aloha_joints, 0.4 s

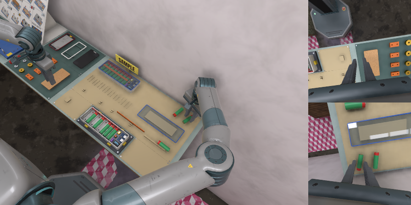R joints 94 35 -107 71 -82 76 -128, 732 -297 36, 0 0 -100, 30 95 0, 28. L joints 111 67 -116 134 -89 80 -115, 432 337 90, 0 0 -100, 1 100 0, 22. Torso joints 682. Base. Camera 174 -385 949, 47 25 -84, 60 -80 9
[1.930, 1.170, -2.018, 2.336, -1.555, 1.392, -2.014, 0.17, 1.636, 0.611, -1.870, 1.243, -1.433, 1.335, -2.230, 0.22, 0.682, 0.000, 0.000, 0.000]

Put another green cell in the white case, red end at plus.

[1.930, 1.171, -2.018, 2.337, -1.556, 1.392, -2.014, 0.17, 1.613, 0.604, -1.872, 1.234, -1.443, 1.316, -2.229, 0.22, 0.682, 0.000, 0.000, 0.000]
